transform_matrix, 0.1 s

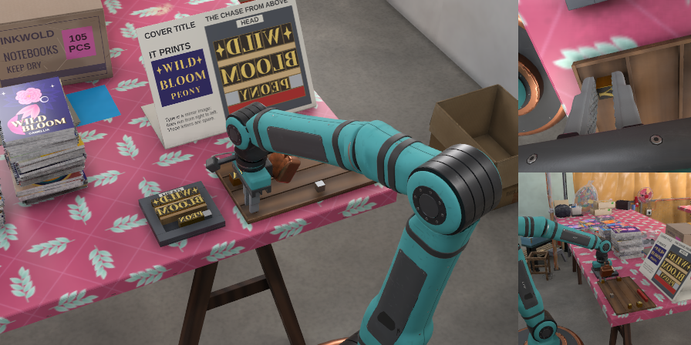R 446 112 32, 1 0 -100, 100 1 1, 16. Camera -857 647 1378, 69 -29 -66, -40 -92 -1
matrix: -0.014 1.000 0.006 0.446 1.000 0.014 0.001 0.112 0.001 0.006 -1.000 0.032; gripper: 0.016

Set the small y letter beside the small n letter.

matrix: -0.014 1.000 0.004 0.446 1.000 0.014 0.001 0.112 0.001 0.004 -1.000 0.035; gripper: 0.012
